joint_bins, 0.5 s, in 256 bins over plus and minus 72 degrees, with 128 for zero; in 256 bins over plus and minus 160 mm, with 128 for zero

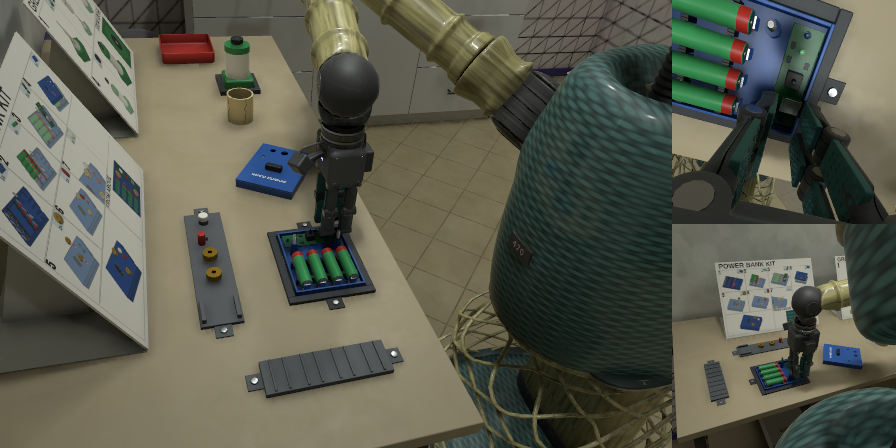R joints 124 47 71 135 -69 -79 -98, 487 -116 45, 0 0 -100, 0 -100 0, 23. Torso joints 401. Camera 743 566 609, -28 -73 -62, -95 29 9

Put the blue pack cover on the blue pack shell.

134 137 126 126 132 122 131 53 128
